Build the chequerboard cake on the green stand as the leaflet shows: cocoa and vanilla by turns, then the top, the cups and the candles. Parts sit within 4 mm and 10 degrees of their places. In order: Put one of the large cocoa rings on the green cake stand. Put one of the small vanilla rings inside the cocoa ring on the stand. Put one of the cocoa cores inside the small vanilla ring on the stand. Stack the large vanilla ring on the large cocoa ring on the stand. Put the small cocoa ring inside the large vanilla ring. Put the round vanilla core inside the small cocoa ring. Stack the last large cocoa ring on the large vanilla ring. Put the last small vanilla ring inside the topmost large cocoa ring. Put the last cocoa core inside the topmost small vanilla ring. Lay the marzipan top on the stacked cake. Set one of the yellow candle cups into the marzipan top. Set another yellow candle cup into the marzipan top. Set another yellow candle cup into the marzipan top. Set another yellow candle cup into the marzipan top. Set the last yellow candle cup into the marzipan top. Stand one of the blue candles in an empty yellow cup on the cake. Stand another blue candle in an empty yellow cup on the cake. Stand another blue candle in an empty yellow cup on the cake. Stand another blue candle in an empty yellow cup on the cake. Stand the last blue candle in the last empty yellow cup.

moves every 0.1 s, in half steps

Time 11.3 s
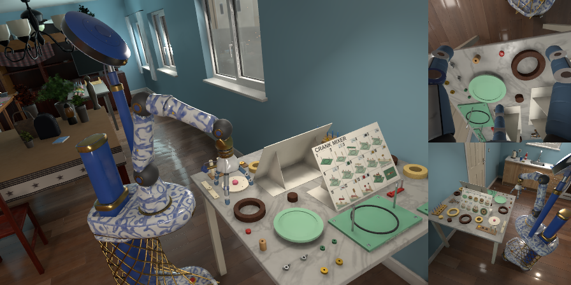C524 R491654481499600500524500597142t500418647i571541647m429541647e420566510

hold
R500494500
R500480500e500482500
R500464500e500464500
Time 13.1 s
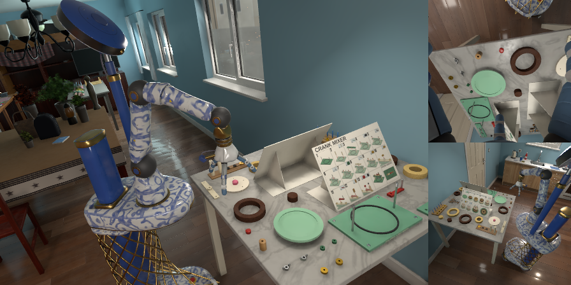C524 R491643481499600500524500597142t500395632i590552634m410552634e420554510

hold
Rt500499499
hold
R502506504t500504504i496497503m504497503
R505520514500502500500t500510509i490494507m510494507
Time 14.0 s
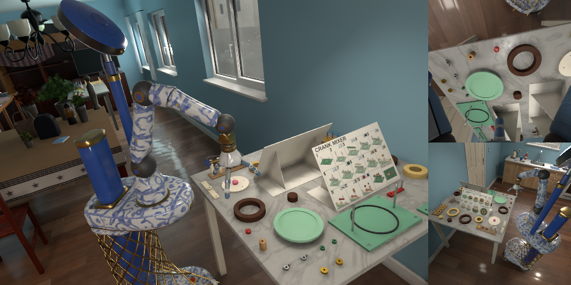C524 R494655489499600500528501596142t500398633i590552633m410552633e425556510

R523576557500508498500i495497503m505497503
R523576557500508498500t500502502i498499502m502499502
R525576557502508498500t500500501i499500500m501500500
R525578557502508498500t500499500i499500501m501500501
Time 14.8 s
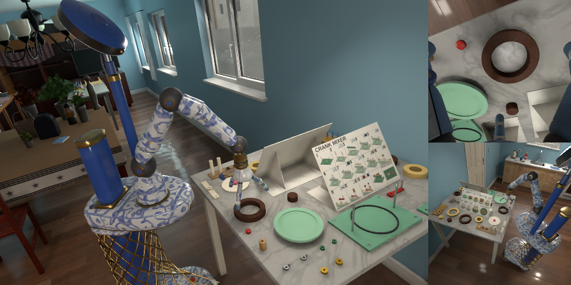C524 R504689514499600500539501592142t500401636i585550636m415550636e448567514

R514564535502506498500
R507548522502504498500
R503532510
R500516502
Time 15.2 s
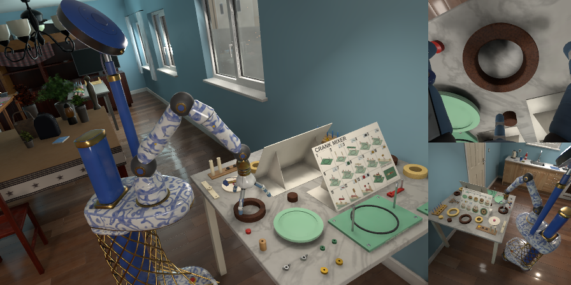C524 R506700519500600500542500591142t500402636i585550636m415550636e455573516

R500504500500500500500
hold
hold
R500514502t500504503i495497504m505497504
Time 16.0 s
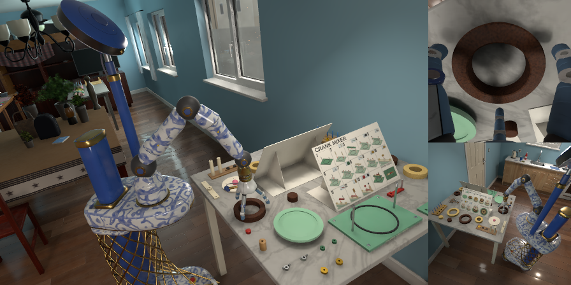C524 R506709520500600500542500591142t500414644i575543644m425543644e461579516

R500514500t500508502i494497502m506497502
R500504500t500503500i496498501m504498501
Rt500497499i495497503m505497503
Rt500500501i489493504m511493504
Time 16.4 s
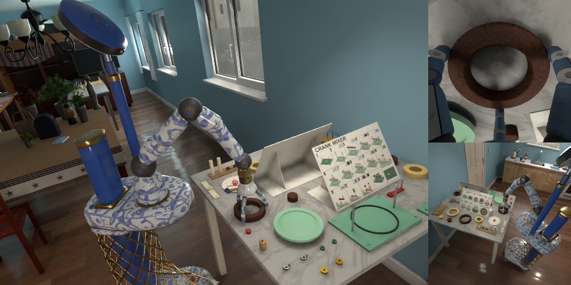C524 R506710520500600500542500591142t500416645i570540646m431540646e462580516

Rt500505502i485491505m515491505
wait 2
R500498498
R498484500m513494503
R498466504
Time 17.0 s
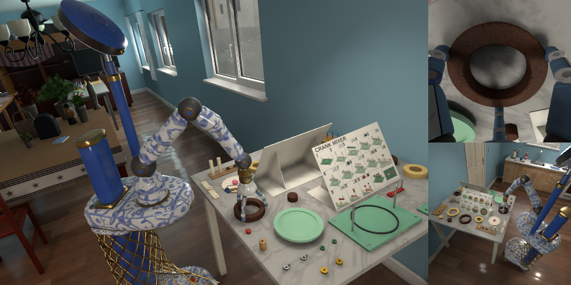C524 R506709520500600500542500591142t500416645i568538647m433537648e461579516

R501446520
R502434536t500506502i488495503m511495503
R502432546
R501434548
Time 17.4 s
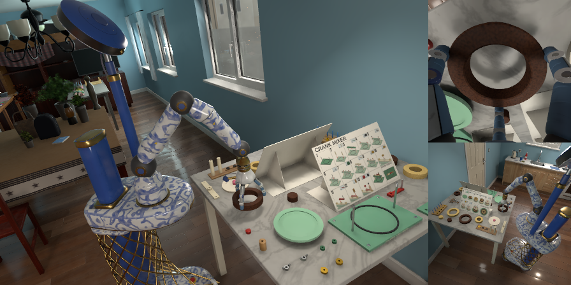C524 R506696527500600500542500591141t500417645i567537648m434537648e453572520

R500446540
R501462528
R501480514
R500494504
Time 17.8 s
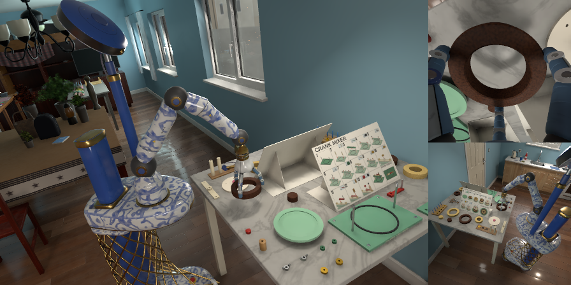C524 R506688533500600500542500591140t500417645i566537648m435537648e449568523

hold
Rt500506502i491494503m509495502
hold
B501497502
B504491506
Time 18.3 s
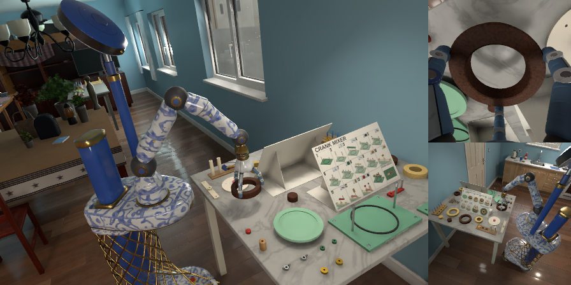C524 R506688533500600500542500591138t500418645i566536648m435536648e449568522

B507485510
B509479514
B512473518
B515467523
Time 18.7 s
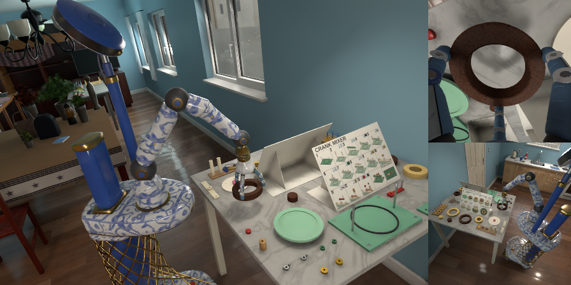C524 R508688529500600500538500592138t500418645i565536648m436536648e451568515

B517462526
Rt500506502i492496502m507495502 B520456529
B522452532
B524449535
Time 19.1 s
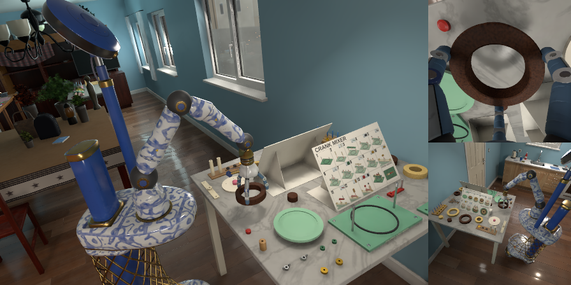C524 R511688519500600500530500595137t500418646i565536649m436536648e456568501

B526445538
B528441540
B529439541
B530437543
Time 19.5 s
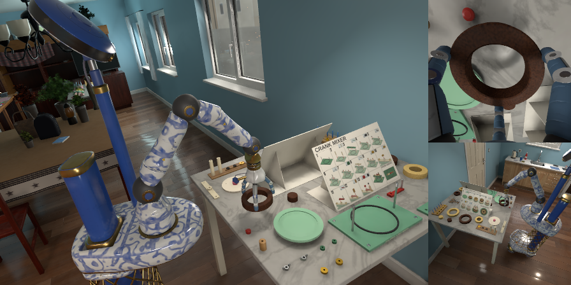C524 R517688507500600500519500598137t500418646i564536649m435536648e464568483

Ri494496501m507494502 B531435544
B531435544
B531434545
B531434545
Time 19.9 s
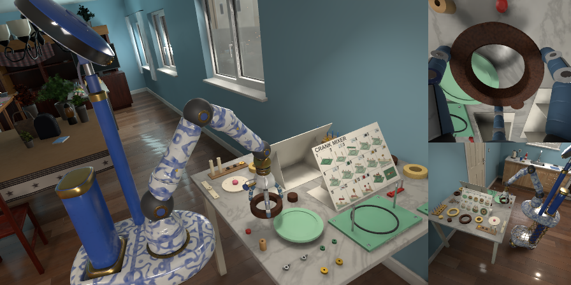C524 R525688495500600500505500600137t500418646i564535648m435535648e476568463

B530436544
B530438542
B529440541
B527443539
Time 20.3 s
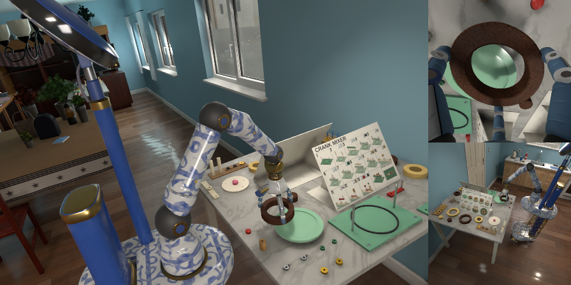C524 R535688484500600500492500600137t500418646i564535648m435535648e490568446

B525446536
B523450534
B521454531
B519459528
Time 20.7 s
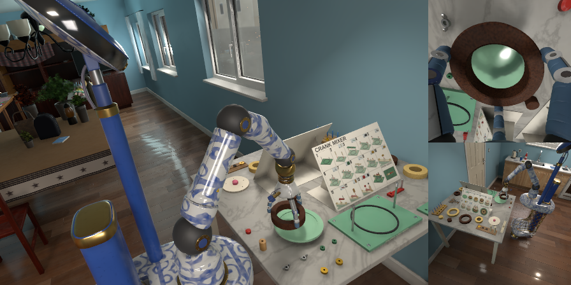C524 R543688476500600500482500598137t500418646i564535648m435535648e503568434

B517464525
B514470520
B511475516
B508481512
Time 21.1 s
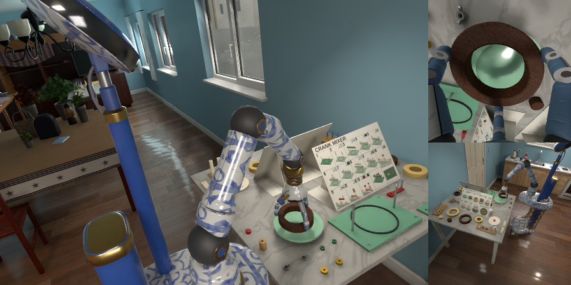C524 R549688472500600500475500597137t500418646i564535648m435535648e511568427

B505487509
Rt500507502m507493502
hold
hold
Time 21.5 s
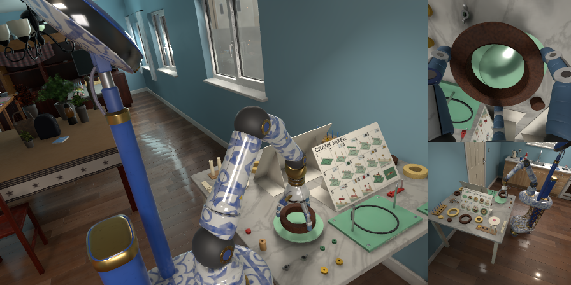C524 R550688471500600500474500597136t500419646i564535648m435535648e513568426

hold
hold
B500498502
B501495508
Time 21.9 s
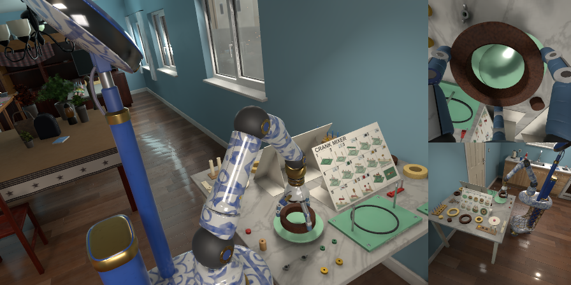C524 R550688471500600500474500596136t500419646i564535648m435535648e513568425

B502490514
B503484521
B504479528
Rt499506502i495498501 B506475534
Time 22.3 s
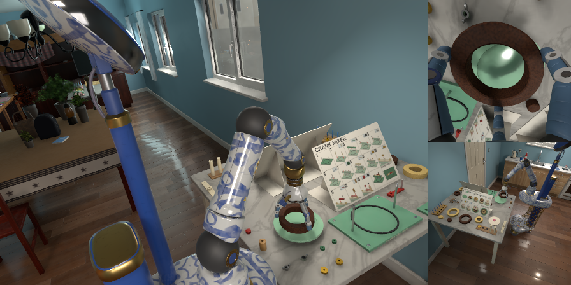C524 R549688471500600500468500595136t500419646i564535648m435535648e515568423

B507470541
B508466547
B509462553
B510458558
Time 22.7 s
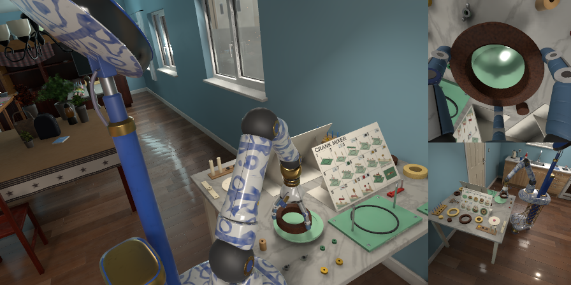C524 R545688471500600500455500589137t500419646i564535648m435535648e518568419

B511453563
B512451566
Rt499507502i496497501m508494502 B513448570
B514446575
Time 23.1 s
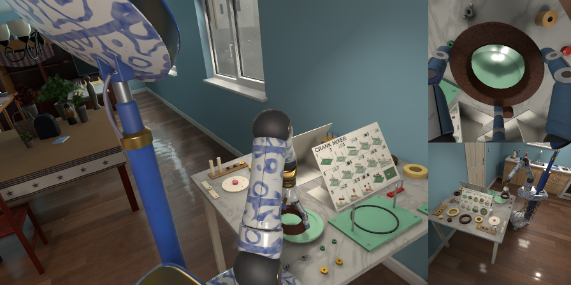C524 R541688469500600500438500578137t500419646i564535648m435535648e525568413

B515443578
B515442579
B515440582
B516439583
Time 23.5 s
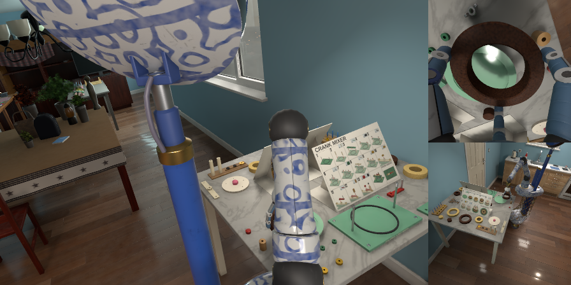C524 R536688467500600500421500561137t500419646i565535648m435535648e534568409

B517439584
B517438585
B516439584
B515440582
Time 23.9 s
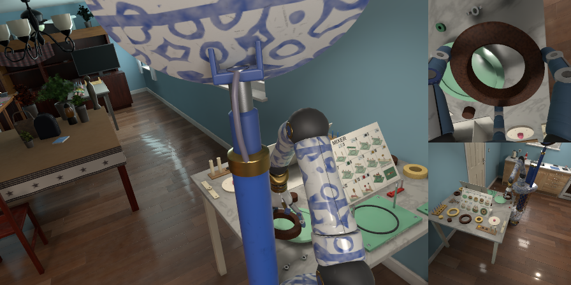C524 R533688463500600500408500539137t500419646i565535648m435535648e545568406

B515441581
B515443578
B515444577
B514446574
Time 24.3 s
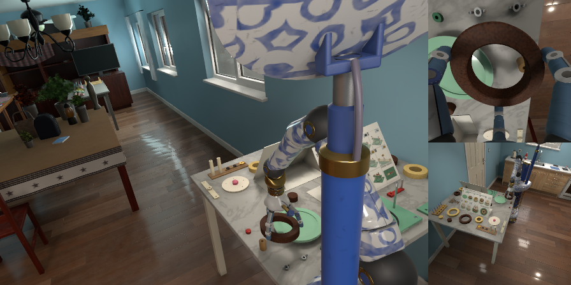C524 R530688459500600500401500516137t500419646i565535648m435535648e555568407

B513449570
B512452565
B511455561
B509459556
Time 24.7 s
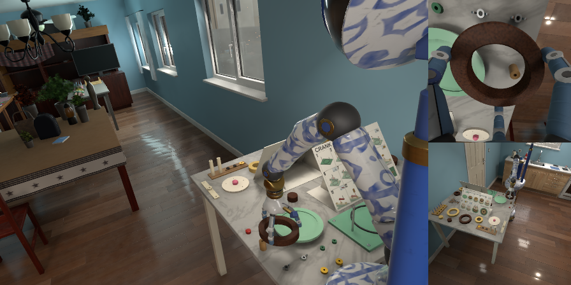C524 R528688455500600500400500496137t500419646i565535648m435535648e564568409

B508463550
B508467545
B507472539
B505477532
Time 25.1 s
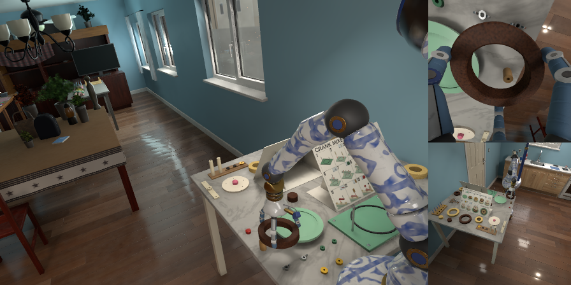C524 R527688452500600500402500482137t500419646i565535648m435535648e569568411

B504481525
B503486518
B502491512
hold
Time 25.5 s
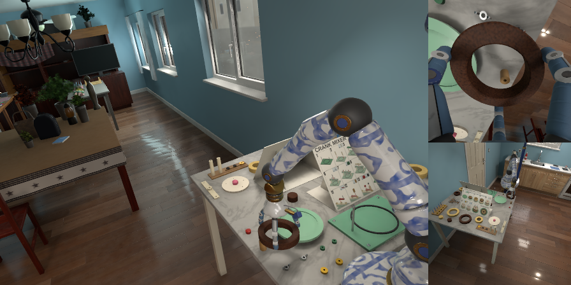C524 R527688451500600500403500476137t500419646i565535648m435535648e572568413

hold
hold
hold
hold
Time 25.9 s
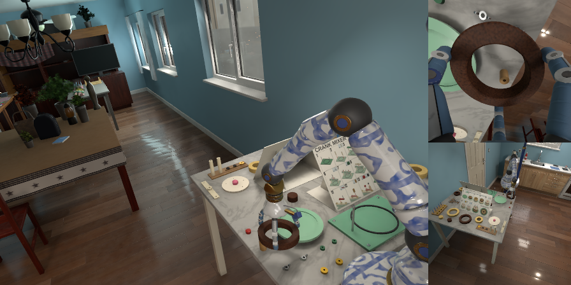C524 R527688450500600500403500476137t500419646i565535648m435535648e572568413

B502494500
B507484500
B513472501
B517462501
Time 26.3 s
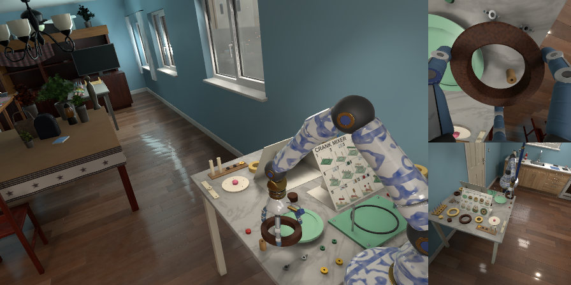C524 R532688456500600500403500476137t500419646i565535648m435536648e576568418

Rt499506503i495498502m509493503 B521454501
Rt499506503 B524447501
Rt499507502 B525443501
B525444500
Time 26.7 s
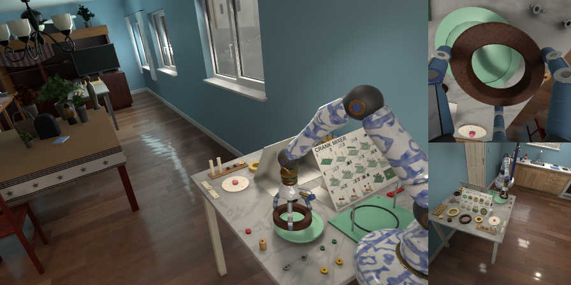C524 R548688474500600500403500476137t500419646i565536648m435536648e592568437

B524446500
B521452501
B518459501
B514470500
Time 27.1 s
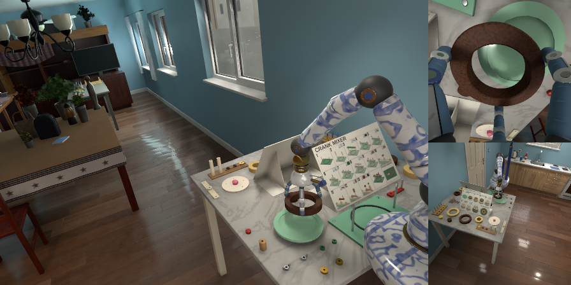C524 R563688492500600500403500475137t500419646i565536648m435536648e607568454

B508482500
hold
hold
hold
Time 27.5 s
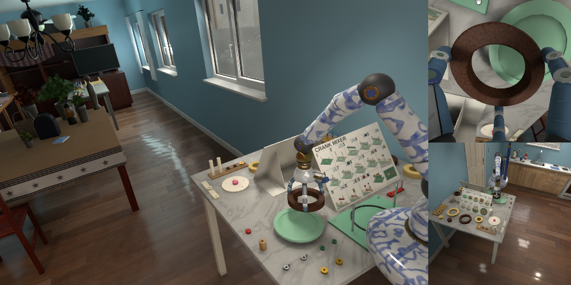C524 R565688495500600500403500475137t500419646i565536648m435536648e610568458

hold
hold
hold
R489516491
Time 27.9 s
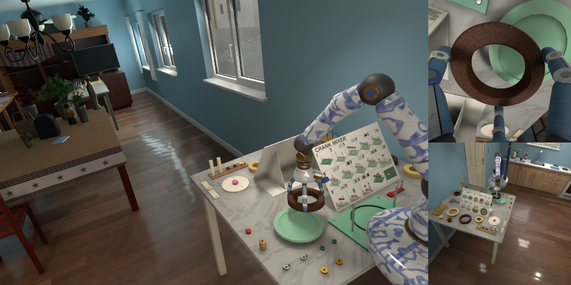C524 R565688495500600500403500475137t500419646i565536648m435536648e610568458

R481532483
R485540487
R494538494
R500524498
